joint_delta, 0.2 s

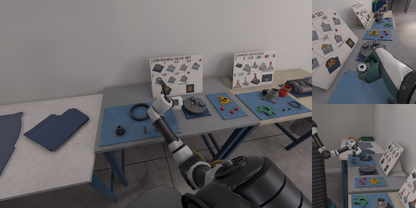R joints 16 15 91 -36 -84 123, 507 -464 97, 64 -26 -72, -39 -92 -1, 20, tips 15 22 124, 15 68 125, 7 45 63, -10 43 56, -22 42 51. Torso joints 401. Base. Head -33 43. Camera 66 -49 640, 61 -40 -69, -54 -84 0

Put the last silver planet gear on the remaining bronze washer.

R521553460512409582485t503523494i504478493m500500500r500500500l500500500 B500500500
